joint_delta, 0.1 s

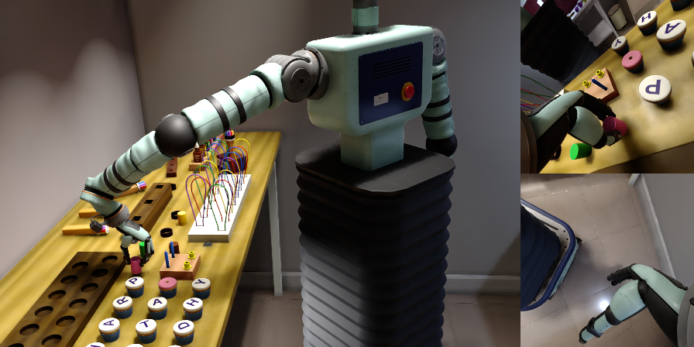R joints -11 13 0 44 34 -50 17, 55 -334 555, -67 24 -70, 64 -27 -72, 81, tips 13 -10 103, 18 89 104, 3 90 105. L joints 0 79 -32 64 138 -91 -121, 205 607 862, 9 17 -98, 43 88 19, 19, tips 12 -23 104, 21 -54 106, 5 -55 105. Torso joints 372. Base. Camera -1025 1063 1588, 76 -53 -37, -59 -80 -6

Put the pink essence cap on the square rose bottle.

Rt500500500i500500500m500500500 L478529514519549507548485t501488497i499508498m499507498 B500500500
